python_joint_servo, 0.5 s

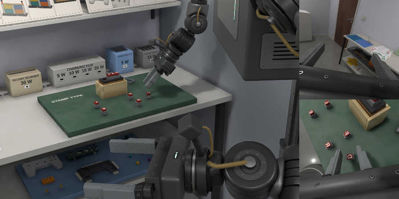R joints 31 88 -113 99 32 -5 -101, 294 -593 87, 64 8 -77, 13 -99 1, 34. L joints -41 33 37 139 -23 -6 -128, 390 410 365, 96 -25 -7, -25 -97 1, 110. Torso joints 894. Camera 344 970 727, -3 -91 -41, -100 4 -2
right.servo_j([0.539, 1.535, -1.973, 1.733, 0.556, -0.092, -1.768])
right.gripper.move(0.034)
left.servo_j([-0.711, 0.571, 0.652, 2.419, -0.406, -0.096, -2.233])
left.gripper.move(0.110)
torso.move(0.894)

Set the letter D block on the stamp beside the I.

right.servo_j([0.500, 1.507, -1.997, 1.731, 0.626, -0.131, -1.760])
